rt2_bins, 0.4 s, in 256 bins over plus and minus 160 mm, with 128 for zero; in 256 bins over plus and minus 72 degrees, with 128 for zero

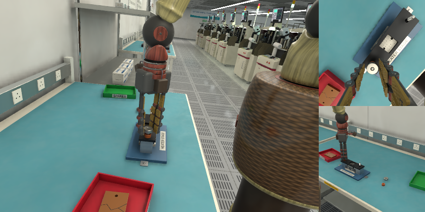R 453 249 951, 1 0 -100, -49 -87 0, 37. Camera 228 767 1257, 33 -86 -38, -91 -39 11

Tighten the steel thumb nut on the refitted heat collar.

0 127 128 128 128 128 199 227
